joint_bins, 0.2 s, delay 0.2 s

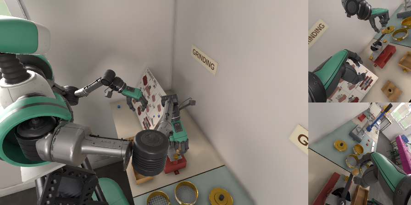R joints 82 44 -97 91 67 -109 151, 467 -286 220, 1 3 -100, -25 -97 -3, 38, tips 15 20 124, 23 73 126, 6 73 125, -10 40 66, -21 39 60. L joints 23 20 -38 125 23 -83 16, 412 -10 275, 11 -8 -99, -79 59 -14, 32, tips 15 -24 124, 24 -71 125, 6 -71 125, -10 -40 66, -21 -39 59. Torso joints 406. Base. Camera 95 -657 906, 42 65 -64, 83 -55 -2

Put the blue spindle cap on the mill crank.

136 136 117 144 113 140 97 100 128 128 128 128 128 128 128 128 128 128 128 128 128 128 128 109 150 148 127 146 147 117 86 128 128 128 128 128 128 128 128 128 128 128 128 128 128 128 129 128 128 128
